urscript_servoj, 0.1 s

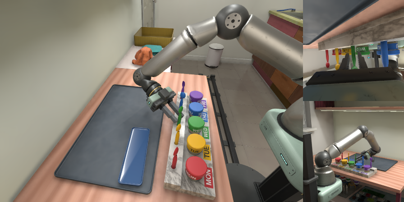R joints 21 61 19 75 19 104 -148, 502 26 80, -71 60 -38, -64 -76 0, 25. Torso joints 475. Base. Camera 549 442 491, 10 -77 -63, -99 -13 1
servoj([0.3682, 1.0585, 0.3323, 1.3147, 0.3336, 1.8094, -2.5812])
rq_move(196)
set_torso([0.475])
set_base([0.000, 0.000, 0.0000])

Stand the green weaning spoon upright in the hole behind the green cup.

servoj([0.3683, 1.0656, 0.3321, 1.2953, 0.3322, 1.8219, -2.5776])
